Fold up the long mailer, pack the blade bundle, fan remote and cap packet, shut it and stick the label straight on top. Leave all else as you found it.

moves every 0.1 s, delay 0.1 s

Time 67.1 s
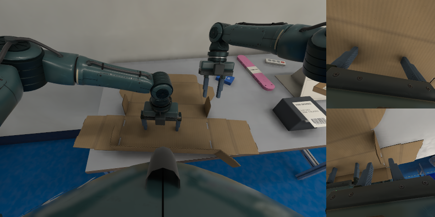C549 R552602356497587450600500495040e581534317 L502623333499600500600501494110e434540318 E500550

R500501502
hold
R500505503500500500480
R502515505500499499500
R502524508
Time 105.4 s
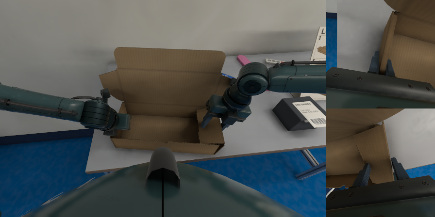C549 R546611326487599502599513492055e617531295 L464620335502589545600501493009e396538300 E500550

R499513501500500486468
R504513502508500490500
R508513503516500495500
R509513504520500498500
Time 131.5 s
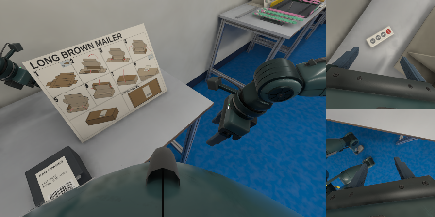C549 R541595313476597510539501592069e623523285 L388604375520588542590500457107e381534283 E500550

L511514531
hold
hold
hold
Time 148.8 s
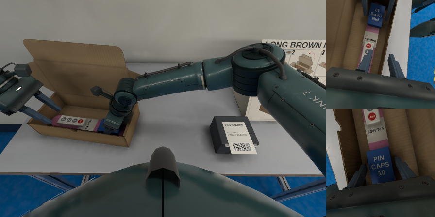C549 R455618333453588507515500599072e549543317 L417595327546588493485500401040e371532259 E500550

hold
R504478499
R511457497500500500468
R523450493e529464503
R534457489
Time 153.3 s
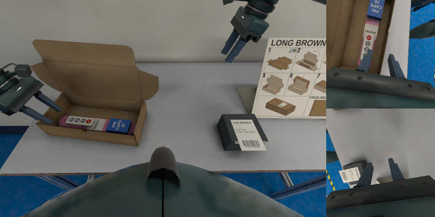C549 R558568367474597499500501600040e605520301 L417595327546588493485500401040e370532259 E500550

B495534491
B495536491
B495537491
B494538490
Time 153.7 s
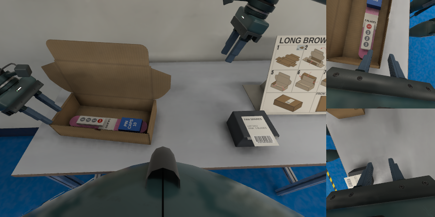C549 R558568367474597499500501600040e605520301 L417595327546588493485500401040e369532259 E500550

B494539490
B494540489
B494541490
B494541490
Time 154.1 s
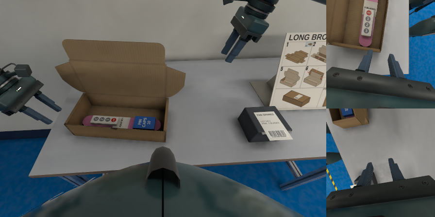C549 R558567367474597499500501600040e605520301 L417595327546588493485500401040e369532259 E500550

B494540490
B495539490
B495538490
B495537490
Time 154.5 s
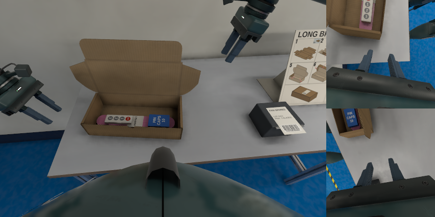C549 R558567367474597499500501600040e605520301 L417595327546588493485500401040e369532259 E500550

B495534491
B495532492
B495529493
B496527493
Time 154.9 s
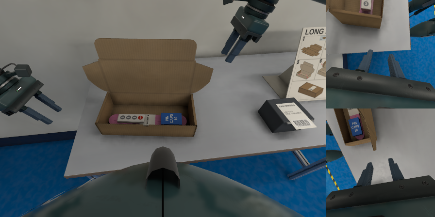C549 R558568367474597499500501600040e605520301 L417595327546588493485500401040e370532259 E500550

B497523494
B497520495
B497516496
B498513496
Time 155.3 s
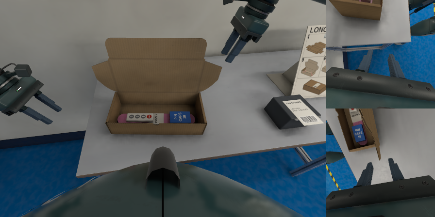C549 R558568367474597499500501600040e606520302 L417595327546588493485500401040e370532259 E500550

B499509497
B500505499
hold
hold
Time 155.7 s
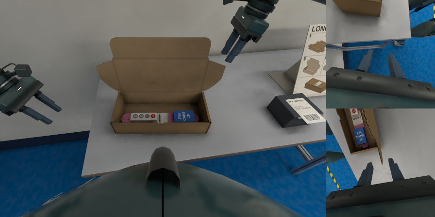C549 R558567367474597499500501600040e607520302 L417595327546588493485500401040e371532259 E500550

hold
hold
hold
L508486517500498503500
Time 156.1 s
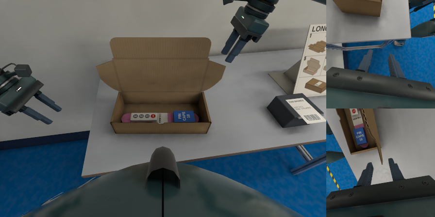C549 R558567367474597499500501600040e606520302 L417595327546588493485500401040e371532259 E500550

L516471534500496506500
L520463544500495508500
L519464543500495509500
L520465542500495508500e525474541
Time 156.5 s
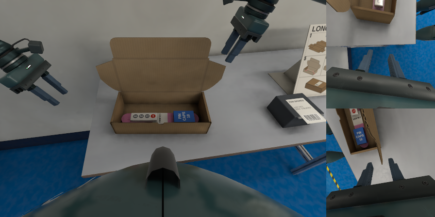C549 R558568367474597499500501600040e606520302 L424582343537593496492499400040e377525274 E500550

L523466542500495508500
L527468541501495507500
L533473538501496506500
L541482532501497504500
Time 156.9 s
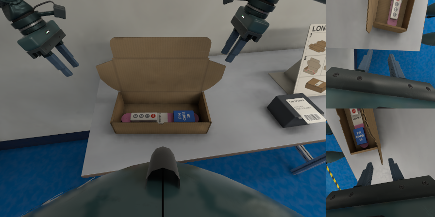C549 R558567367474597499500501600040e606520302 L435569359528596498499499400040e390516290 E500550

L546492524e535489530
L533498513
L513500504500500500500
hold
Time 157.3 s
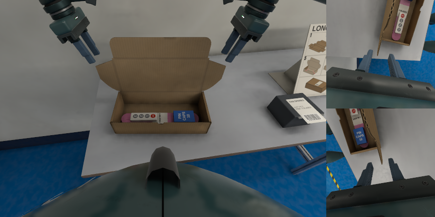C549 R558567367474597499500501600040e606520302 L448566366526597499500499400040e400513298 E500550

hold
R494516498500500500480 L504515501500500500480
R488532496 L508530501
R487539497 L509538501
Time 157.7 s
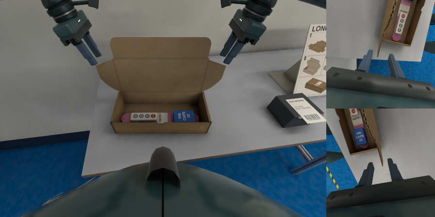C549 R555574367474597499500501600027e607523303 L450572366526597498500498400040e400515300 E500550

R490532499 L508533500
R495519499 L506520499
R498507500
L500500500
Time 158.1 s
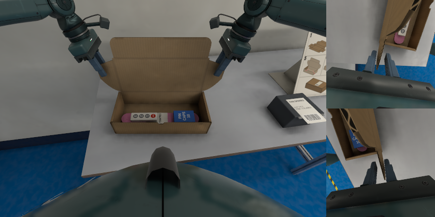C549 R553583366474597499500501600020e606527303 L452582366526597498500498400020e401519301 E500550

R500500500500500500480 L500500500500499500480
Re500496500 Le501495499
hold
L500499500
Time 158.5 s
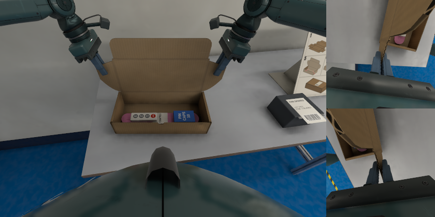C549 R553583366474597499500501600003e606526303 L452582366526597499501499400003e401518301 E500550

hold
hold
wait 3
R499499496499513500500 L501499495500487500500
R498499491499527500500 L502499491500474500500
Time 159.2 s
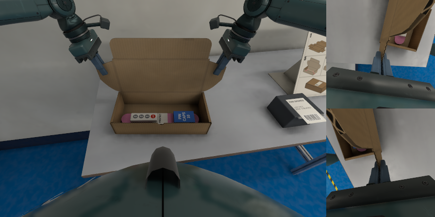C549 R553583366474597499501501600002e607526303 L452582366526597499502499400002e400518300 E500550

R497499488500533500500 L504499489500467500500
R496499489500534501500e511492489 L505499489500467500500e492487489
R494500490499534501500e507490492 L506500490499466500500e496485490
R493500490499534501500 L507499491499466500500e499485493
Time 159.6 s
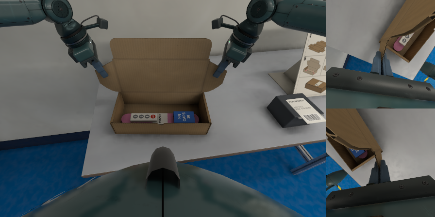C549 R552583362477597511547500588002e612523298 L453582362523597512546500411002e396513295 E500550

R492500491499534501500 L508499491499466500500
R492500492499533500500 L509499492499467500500e502493499
R491500493499533500500 L510500493499467499500
R490500494499534500500 L510500495499466499500
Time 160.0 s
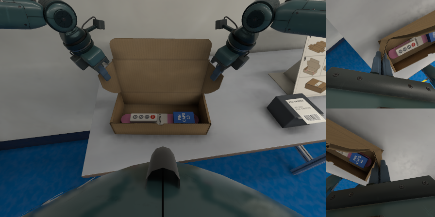C549 R549583359486597521582500557002e611519298 L456582358514597521582500443002e397509294 E500550

R490501495500534501500 L511500496500466499500e512492506
R489501496501533501500 L511500496501467499500e512496508
R489502495503532502500 L511501495503468499500
R490504493507530502500 L510503493506470498500
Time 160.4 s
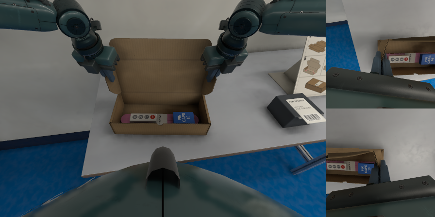C549 R545582357497596527599499512003e606516301 L460582356503596527599501488002e402506297 E500550

R494508487514520502500 L506507487514480498500e498501499
R498512482521509502500 L502511482521491498500e486511494
R500516479525502502500 L500515480524498499500e481523495
R501519480525500502500 L500517481525499500500e486528501
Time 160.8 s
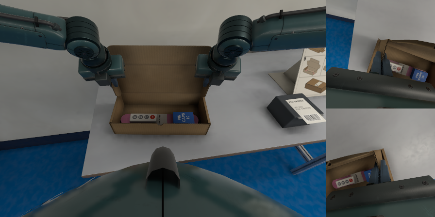C549 R543585352504587550599502488003e608516300 L462585351496586551599497511002e399509296 E500550

R501521482524500502500 L499519483524499500500e491534506
R501522483524500502500e498528509 L499520485524499500500e494544509
R501523485524500502500e495538511 L499521487524499500500e495556509
R501524487524500502500e496553509 L498521489525499500500e499562507
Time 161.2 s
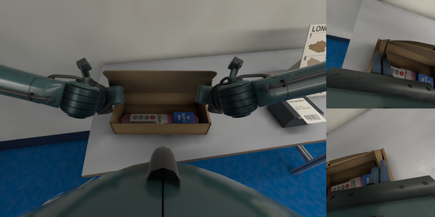C549 R542592345504561579599506491003e607527303 L462592344497562579599493509002e396528299 E500550

R501525489524500502500 L498522491525499500500
R501524490522500502500e497562497 L498521492524499500500e504559498
R501517493513500502500e502543493 L498514495515499500500e501541494
R501509496504500502500 Le498517495
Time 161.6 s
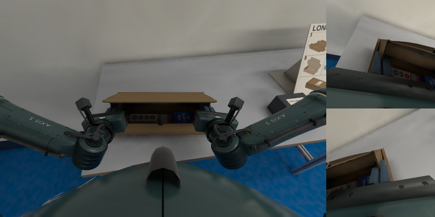C549 R542600340503530595599509494003e605550304 L463600339497531595599489506002e398550299 E500550

L499501501500500500500
L499500502
hold
R500500500500500500500
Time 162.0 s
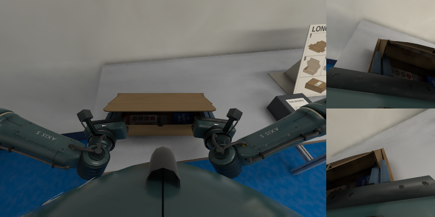C549 R542600340503528596599510493003e605550304 L463601339498529596599489506002e398551299 E500550

hold
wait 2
R500500500500500500500
hold
hold
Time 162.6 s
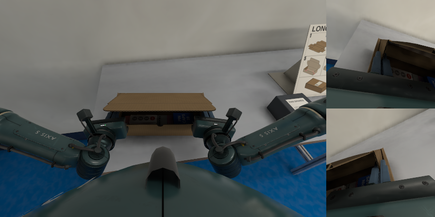C549 R542600340504529596599510493003e604550304 L463600339498529596599489506002e397550299 E500550

hold
R500500500500500501520 L499501501500499500520
hold
L500500501500500500500
L501500500
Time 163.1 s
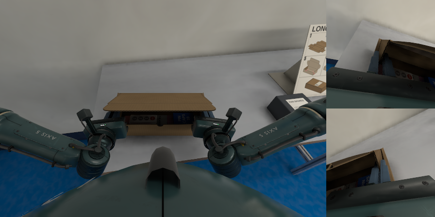C549 R542600340505529596599510492002e604550304 L462601339497529596599489507020e398550299 E500550

hold
hold
hold
hold
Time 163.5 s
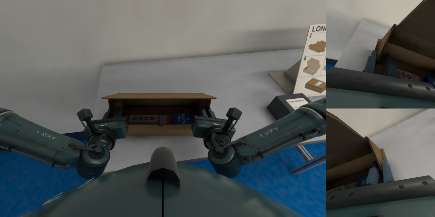C549 R542600340504529596599510492021e604550304 L462601339497529596599490506022e397550299 E500550

hold
R503498490500498499500e508504493 L495497491500501501500e492503492
R510496474500497498500e519511482 L486493476500502504500e480508479
R523496475499496496500e536508467 L472493479498503506500e462502459
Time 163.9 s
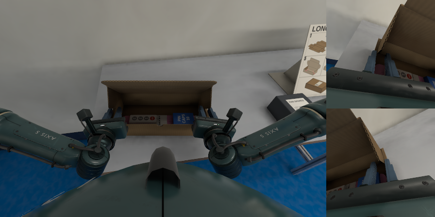C550 R543600337503529596599509494023e608552300 L461600337497529596599491505022e394552295 E500550

R536498494496495493478e551494450 L459496497494504508478e449488442
R541497513491495493500e552477445 L455498517487504507500e453476437
R537494520485497495500e540466453 L461497526479502503500e466472449
R528489521482498498500e526464465 L470495529475501500500e482471470
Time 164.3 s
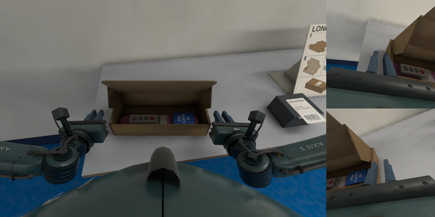C549 R557599336500538593600501500009e627545281 L445598337498542591600501501005e376544273 E500550

R517483517481499500500e515468478 L481494528474500498500
R509478514481500500500 L489494527474500498500
R503475511481500500500 L494496526473500499500
R500471507482500500500 L496497528471500500500
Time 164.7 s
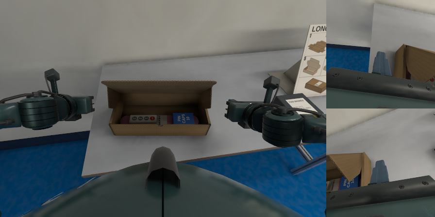C549 R564591343500561579600500500000e631533275 L437596349499572570600500501000e376534274 E500550

R497466503483500499500 L499497530470500500500e523488539
R495463500484500499500 L507498532469504500500
R493461498486500500500 L516502532470510501500
R491459496486500500500 L526504532473517503500
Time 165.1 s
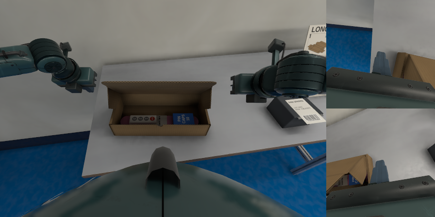C549 R562577344500578563600500500000e629523277 L438596362500594534600501497000e389530292 E500550

R488456494486500499500e486470511 L537507528479525504500
R481457493486500499500e480468516 L544510524486531504500
R472461491485500500500e474468521 L548512519492535503500
R464468490486500500500 L550512515495536502500
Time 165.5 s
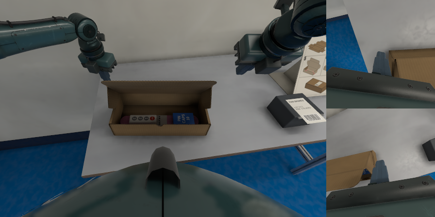C549 R556558342500588547600500500000e621510283 L454598373501600506592501460000e412532310 E500550

R457478489487500500500 L551515510496537502500
R452489489489500500500 L551515506498537502500
R450496490490500500500e457483527 L551516502499537501500e546509511
R449501491492500500500e456485525 L551517498500537501500
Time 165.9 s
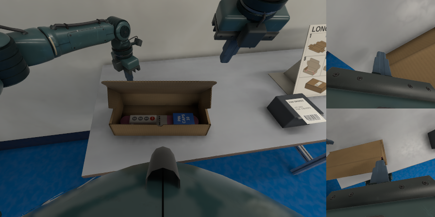C549 R537550338499595530600500500000e605501295 L476604377500600500559499419000e433538317 E500550

R449503491493500500500e455489523 L552517494501537500500
R449506491494500500500e456493521 L549517491501534500500
R450511491e456496518 L538516489501527500500
R456518491 L525513488500518500500
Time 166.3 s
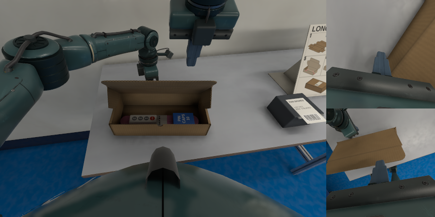C549 R516552334500598521600500500000e586497304 L496611374500600499513499401000e448542318 E500550

R470531490499500501500 L512512484500509500500
R484534490 L505510484
R495522494 L501506490
L501503496500500499500
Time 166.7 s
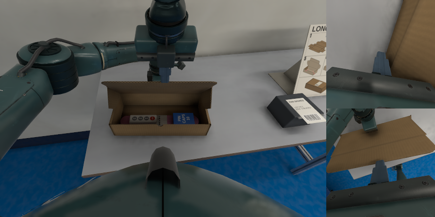C549 R505563330500598520600500500000e578501308 L501615368499600500501500400000e447543318 E500550

hold
hold
R500513494 L499502498
R499526486 L499502497501500500500
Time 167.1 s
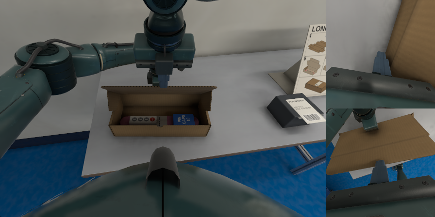C549 R505563330499598520600500500000e579501308 L501615368500600499500499400000e447543318 E500550

R500536479 L499503497
R500540477e495508505 L500505498
R501544477 L501510498
R501544479 L500515498
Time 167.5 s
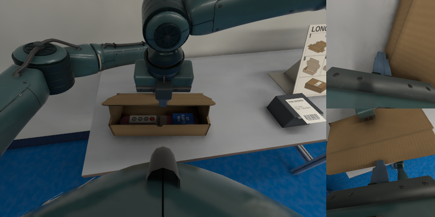C549 R504577320499598520600501501000e576504311 L501616368500600500500500400000e446544318 E500550

R501546483 L500517497
R501546487 L500515497
R501543493 L501511498
R500539497e489520508 L501509498
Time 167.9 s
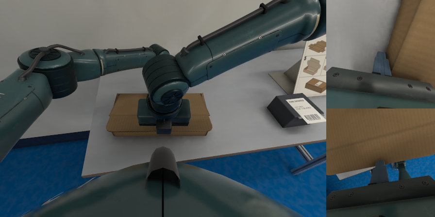C549 R504595312499598520600501500000e572513315 L501621367500600500500500400000e447547318 E500550

R500535500500501500500e489518506
R500533501e492518506
R500531502e493519505
R500531503
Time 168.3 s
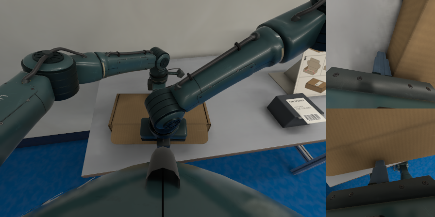C549 R504609312499598521600501500000e568520317 L501623367500600500500500400000e447547318 E500550

R500533507
R500532507
R501522508
R501510510
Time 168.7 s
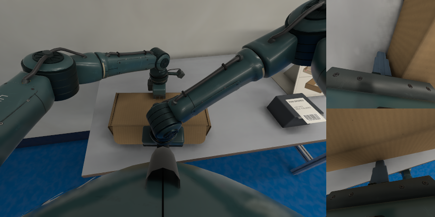C549 R504621314500598521600500500000e566528318 L501623367500600500500500400000e447547318 E500550

R500489511 L500497500
R500476510e505482497 L501493498
R500469510 L501490497
R500468511 L502490497
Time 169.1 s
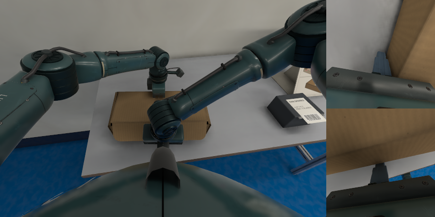C549 R504616316500598520600500500000e568523317 L500621367500600500500500400000e446546318 E500550

R500468511 L502490498
R500469510 L502490498
R501471512 L501491498
R500475516 L501493498
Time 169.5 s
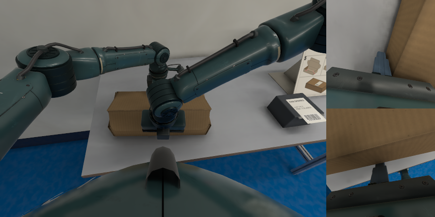C549 R504604319500598520600500500000e572516315 L501617367500600500500500400000e446544318 E500550

R500484523501500500500e505491497 L501495498
R500492527e502497499 L501496498
R500497520e501500500
Re501500500
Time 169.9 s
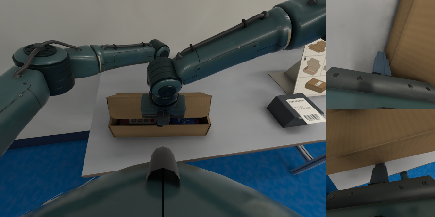C549 R504599328500598520600500500000e573515315 L501616367500600500500500400000e445544318 E500550

hold
hold
R501500502504499500540 L500499501506500500500
R500502502507499500540 L499498503511499501500
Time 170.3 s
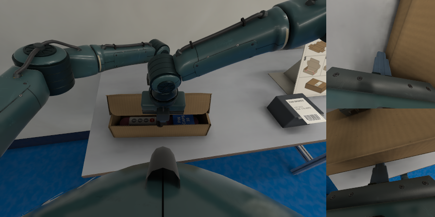C549 R504599328500598520600500500000e573515315 L501616367500600500500500400000e444543318 E500550

R500503501509499500540 L498498503514499501500
R498502501510499501540 L499500504516498500500e486488500
R499502500511499501540 L499501504518499500500
R499502500513500500540 L499502504519499501500
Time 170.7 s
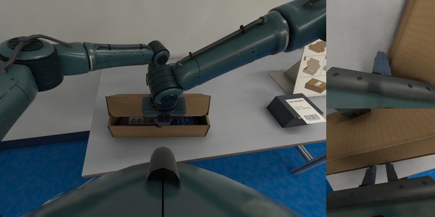C549 R505601328499595532600500502034e571514315 L500613370500598520502520402000e439538318 E500550

R500502499515500500533 L499503504521500501500
R501501499516500500500 L499504504523500501500
R501500498516500501500e482498500 L499505504524500501500
R501497496515500500500 L499506504525500501500
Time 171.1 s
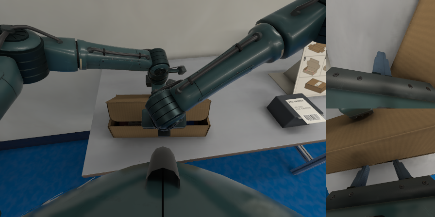C549 R504603326499587550600500503069e564515316 L500610372499589545502545411000e436534318 E500550

R501491487511500500500 L499509503522500501500
R504487480505501500500 L499512501519500501500
R515484482500501500500 L499514501520500501500
R529484489496501500500e530483493 L499513502521500502500e506513501
